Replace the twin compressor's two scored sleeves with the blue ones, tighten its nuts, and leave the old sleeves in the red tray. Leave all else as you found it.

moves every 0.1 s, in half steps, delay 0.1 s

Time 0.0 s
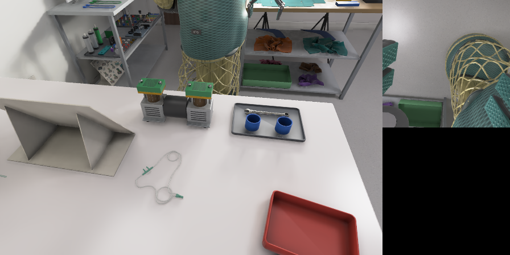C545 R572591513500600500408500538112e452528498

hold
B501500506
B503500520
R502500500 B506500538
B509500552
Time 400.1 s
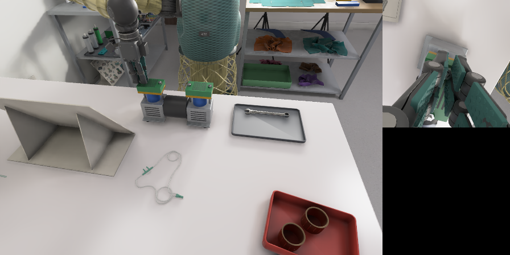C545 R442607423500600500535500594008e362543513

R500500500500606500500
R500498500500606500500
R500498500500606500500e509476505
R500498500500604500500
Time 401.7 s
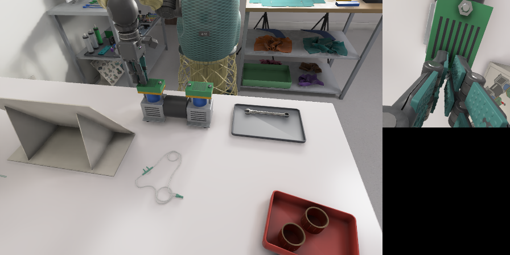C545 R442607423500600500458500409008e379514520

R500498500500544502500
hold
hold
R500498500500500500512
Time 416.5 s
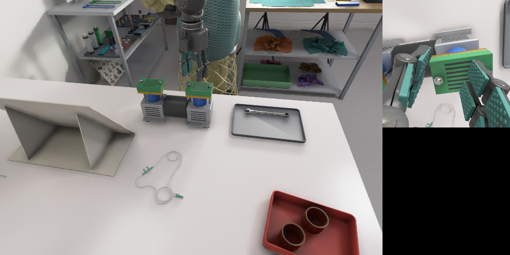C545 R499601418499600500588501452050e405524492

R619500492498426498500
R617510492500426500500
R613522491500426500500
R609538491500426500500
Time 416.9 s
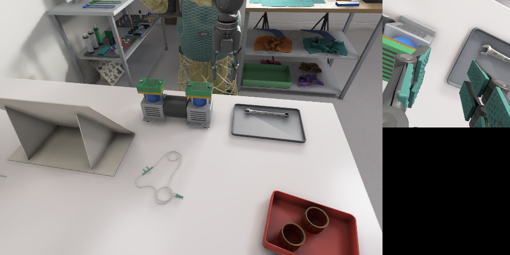C545 R524603417499600501600501507050e423530480

R605550490498426498500
R605558490498426498500
R604560492498424500500
R604558492498424500500
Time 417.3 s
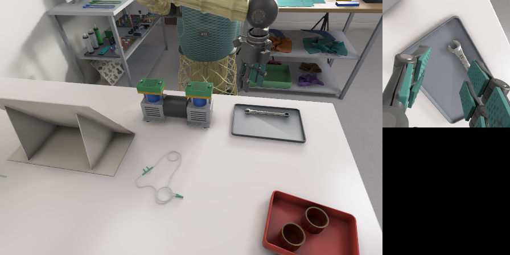C545 R547614415500600501580500560050e442542471

R603558492498426500500
R599558491498428500500
R594554492498432500500
R572542495498448500500
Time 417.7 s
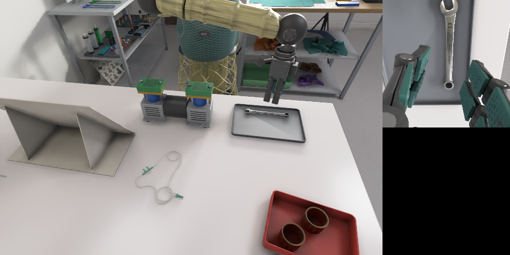C545 R569627413499600500536500593050e462555466

R547528497500466498500
R521512497498482498500
hold
R500500500
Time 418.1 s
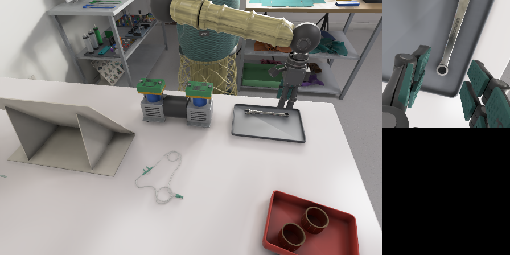C545 R576630412500600500520500598050e468559465

hold
R500502500500500500478
R485518504
R467538507
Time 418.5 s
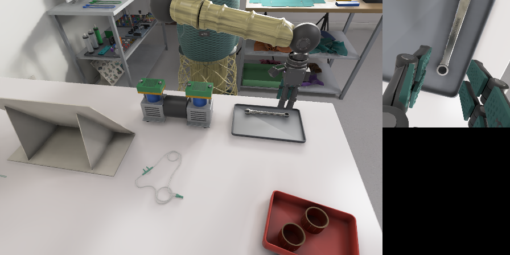C545 R575632413500600500520500598030e467560465

R454550507500502500500
R454552509
R470542508
R490530502
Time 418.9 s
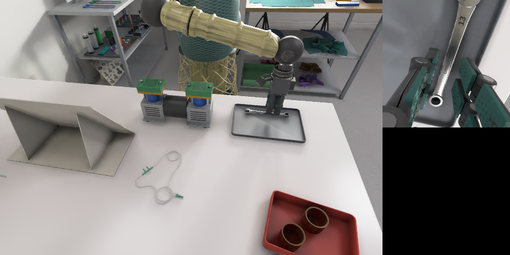C545 R566643414500600500521500598028e458563464

R500520500
R500514500
hold
hold
hold
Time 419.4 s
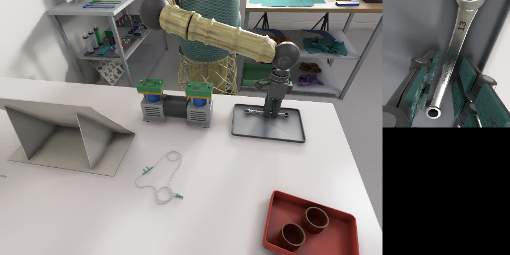C545 R566645414500600500521500598028e458565463

R500502500
R500500500500500500472
hold
hold
hold
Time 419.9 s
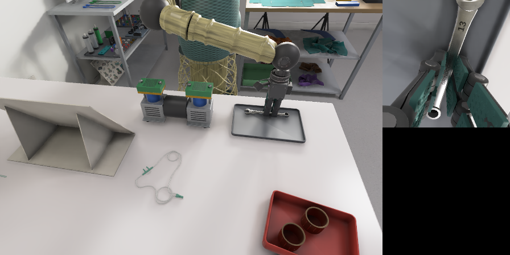C545 R566645414500600500521500598013e458565463

R500498500
R500488500
R498472502500496500500
R483444505500478500500
R464422509500458500500
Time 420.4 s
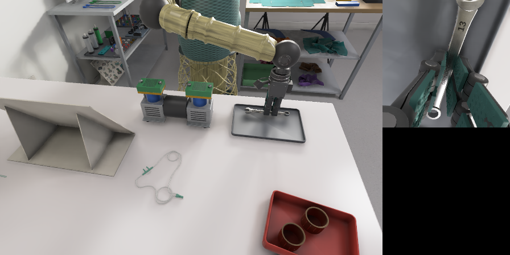C545 R565641415500600500517500598013e456562464

R450412510500442500500
R443412513502432502500
R441414515502428502500
R439414515502426502500
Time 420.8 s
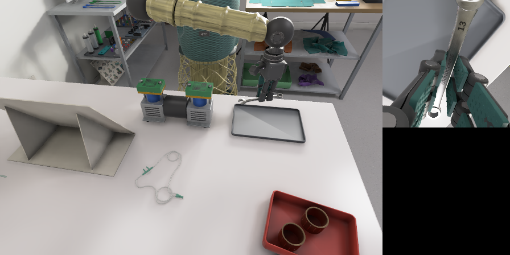C545 R554622417500600500472500596013e442554467

R437414514502426502500
R437418514502426500500
R429436515502426500500
R416456519502426502500
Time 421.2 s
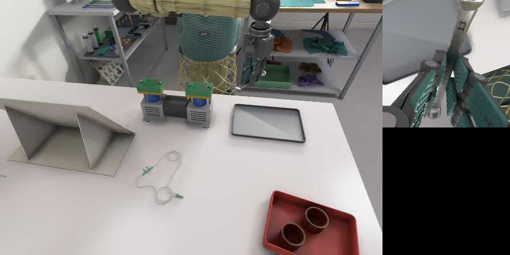C545 R540604420501600500425501566013e428550471

R406480520502426502500
R399494523502424502500
R395502524502426502500e401532525
R395500524502426500500
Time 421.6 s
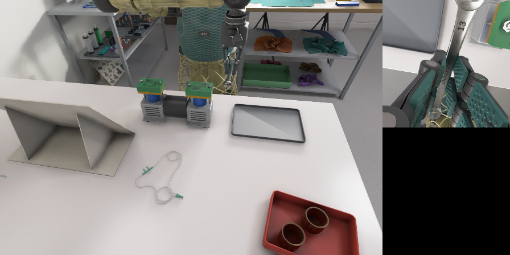C545 R519600425500600499401500516013e407554476

R395502522502426502500
R397502522500426502500
R406506522502432502500
R418512518502442500500
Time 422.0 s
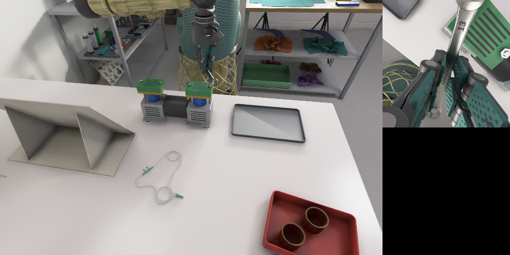C545 R497600430500600499408500462013e387559484

R452520511502464500500
R483522505
R500514502500496502500
R502506500
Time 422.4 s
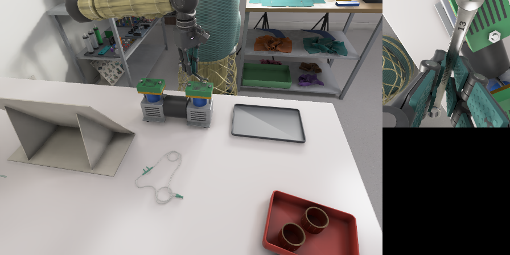C545 R488604432500600500418500442013e382563487

R500500500
hold
hold
hold
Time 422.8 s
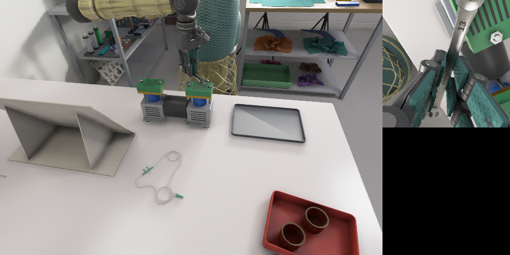C545 R488605432500600500419500442013e382563487

R500494490500492500500e505506495
R499490480500486500500
R500506484500490500500
R503522494
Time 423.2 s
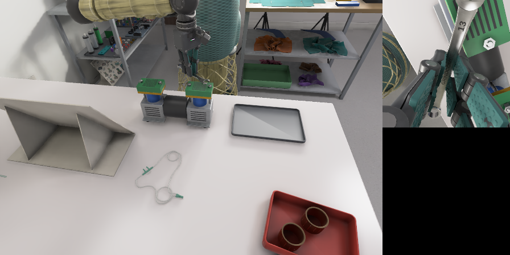C545 R488604429500600500423500436013e383564486

R507520495
R511508492
R516502490502500502500
R516502490
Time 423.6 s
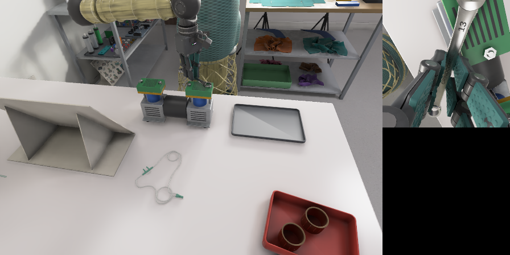C545 R490607427501600499423500436013e384565484

R509502493
hold
hold
R511500506500514500500
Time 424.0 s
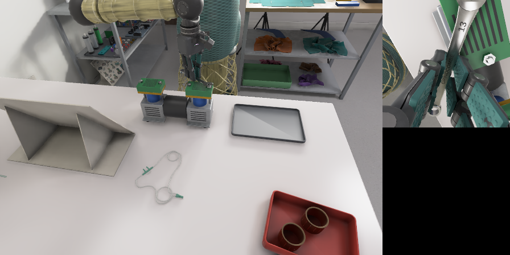C545 R490607427500600500423500436013e385565484

R518500513500526500500
R522500514500530500500
R522498514502530500500
R522500512502530500500
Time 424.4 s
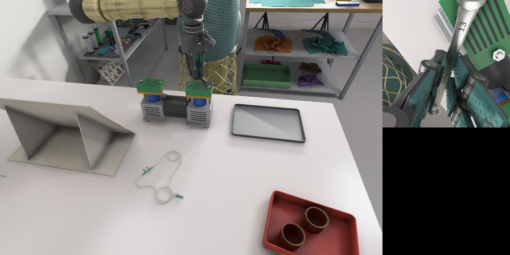C545 R494607430500600500411500455013e387562483

R525500510500530500500e511498494
R523500510500530500500
R523500508500530498500
R525500508500530498500
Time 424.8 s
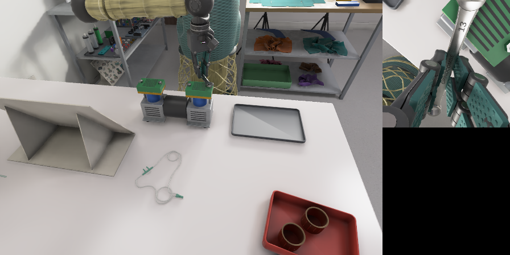C545 R499607432500600500403500476013e390561482

R525500506502530500500
R524500504502532500500
R524500502500530500500
R524500500500530500500
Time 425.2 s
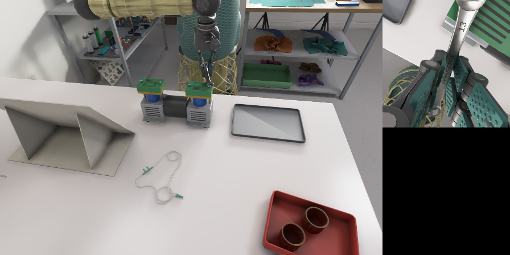C545 R505607433500600500400500500013e394558480

R524500500500530498500
R525500498500530498500
R525500496500530500500
R525498494500530500500
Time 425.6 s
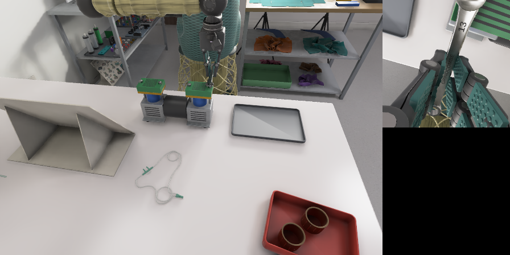C545 R510607432500600500403500524013e399556479

R523498494500528498500e520500491
R522500491500528498500
R522502491500530500500
R524500490500532500500
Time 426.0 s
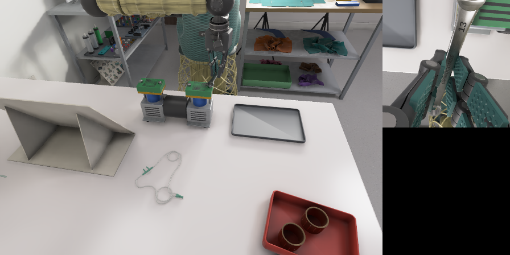C545 R515607430500600500411500545013e404554477

R522500489500530500500
R520500487500530500500
R520500487500530500500
R519500485498530498500
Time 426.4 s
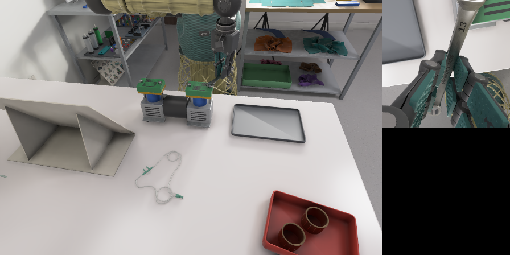C545 R519607427499600501424499565013e409552475

R519500485498530498500
R517498484500530500500
R515498484500528500500
R512498488500522500500
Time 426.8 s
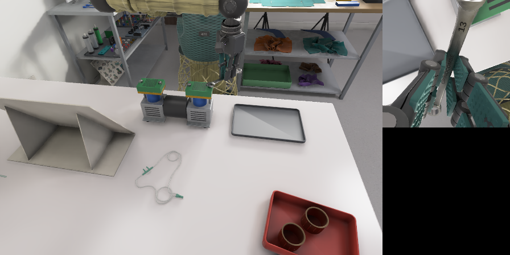C545 R523607424500600500441500581013e414550474

R505498493500514500500
R503500496
hold
R500500500
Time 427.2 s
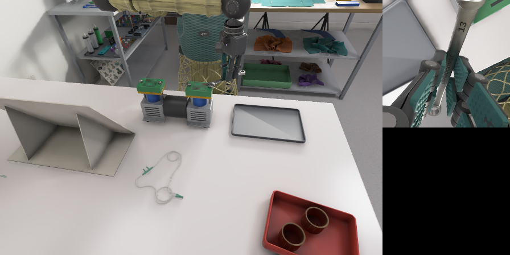C545 R524607423500600500446500584013e415550474

hold
R500500500500502500500
R505500495500510500500
R508498489500518500500
R508498485500522500500
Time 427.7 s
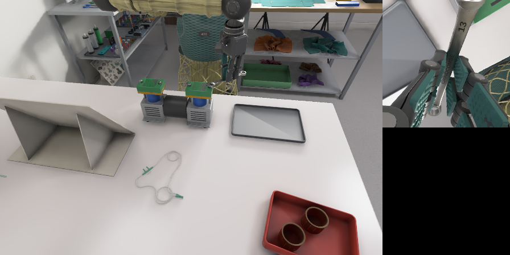C545 R525607422500600501452499588013e416550474

R508500485498522500500
R508500485498522500500
R508498485500522500500
R506498487500516500500
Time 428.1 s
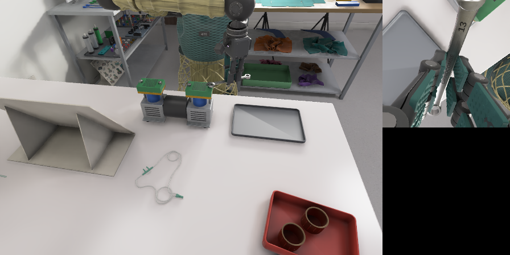C545 R526607418500600500468500595013e419548473

R503500492498510500500
R500498498498506500500
R500498500
hold
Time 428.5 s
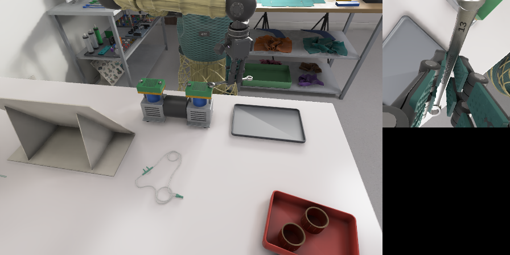C545 R527607417500600500473500596013e420548473

hold
R503500496502506500500
R505500493500512500500
R514500498500508500500
R523494510e515500496
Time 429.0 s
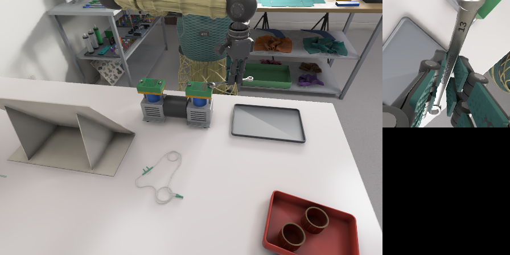C545 R528607416500600500478500598013e422548473

R520474513e512494500
R510458516500492500500
R490466527500468500500
R470486540500446500500
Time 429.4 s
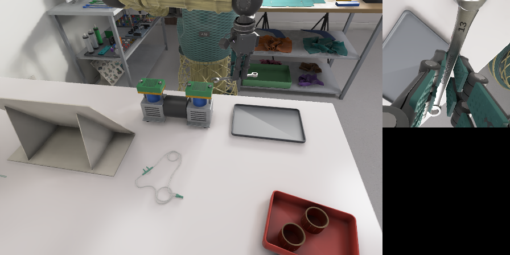C545 R531601419500600500473500596013e422546474

R456498546500434500500
R454498547502430500500
R456498548502430502500
R456500548502430502500
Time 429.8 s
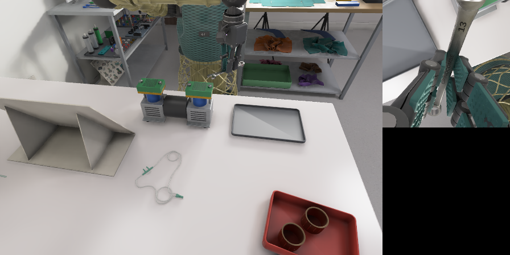C545 R521600429500600500430501571013e409549477

R459504544502436500500
R466510537502444500500
R480516523502464500500e475524502
R493518509500486500500e488520498
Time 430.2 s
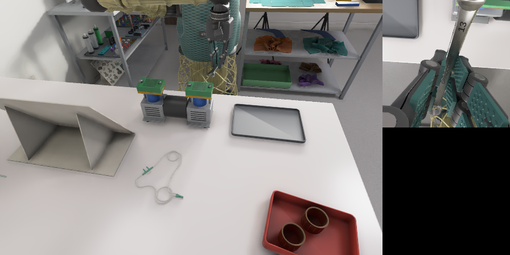C545 R513602438500600500406500533013e400553479

R498512502
hold
R500498500500500500500
hold
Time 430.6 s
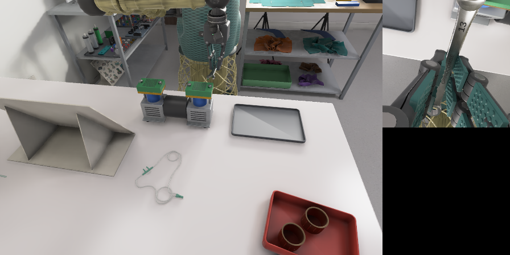C545 R513604439500600500405500530013e399555479

hold
hold
R509492495500510500500
R516490490500520500500
R513504494500514502500
